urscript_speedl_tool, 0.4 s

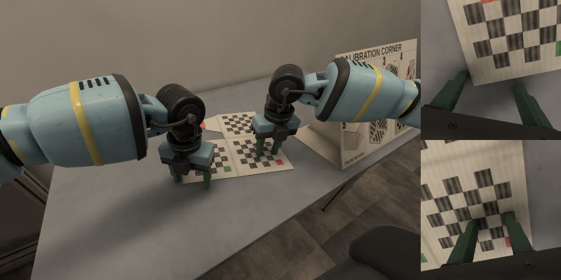R 169 361 368, 1 100 0, 99 -1 17, 40. L -47 362 263, 3 100 -1, 96 -3 -27, 70. Base. Camera 376, 0 65 76, 100 0 0

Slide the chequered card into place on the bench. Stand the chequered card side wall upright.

speedl(in_tool([0.000, 0.000, 0.016, 0.01, -0.01, 0.00]), a=5) # right
rq_move(161) # right
speedl(in_tool([0.010, 0.015, 0.006, 0.00, 0.00, 0.00]), a=5) # left
rq_move(93) # left
set_base([0.000, 0.000, 0.000])
